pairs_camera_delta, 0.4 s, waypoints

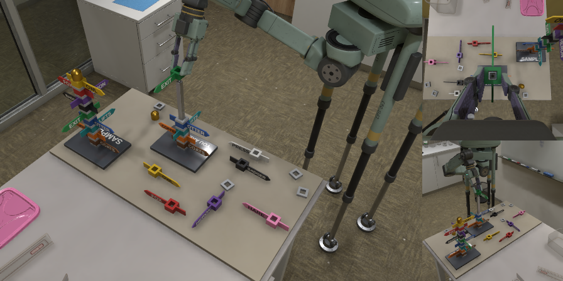R -91 -220 1165, -25 88 39, -82 -41 39, 33. Base. Camera 1802, 0 -70 -72

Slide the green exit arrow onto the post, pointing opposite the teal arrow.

position x=-1 y=+74 z=+77 grip=-9 | base forward=+0 left=+0 turn_left=+0.0
